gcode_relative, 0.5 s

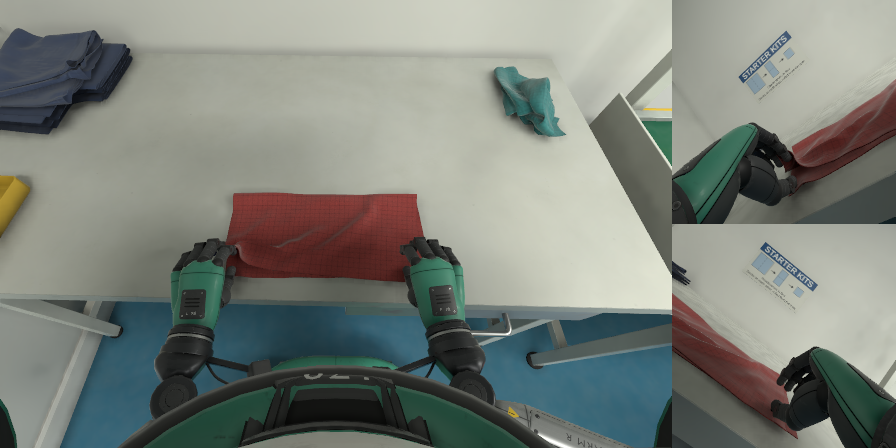R 321 -126 811, 69 7 -72, 72 7 69, 20, tips 15 29 124, 21 65 125, 4 64 126, -13 65 122, -27 67 109. L 321 187 808, 71 1 -71, -71 -1 -71, 20, tips 15 -29 124, 21 -64 125, 4 -64 125, -12 -65 122, -27 -66 110. Base. Head 0 54. Camera 114 0 1303, 50 0 -87, 0 -100 0

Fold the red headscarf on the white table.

T1 G91 G1 X0.1 Y0.3 Z-4.5 A0.0 B0.0 C0.0 S21.1
T2 G91 G1 X0.3 Y0.6 Z-4.1 A0.0 B0.0 C0.0 S20.9
T2 M100 (thumb) 0.3 1.2 -0.2
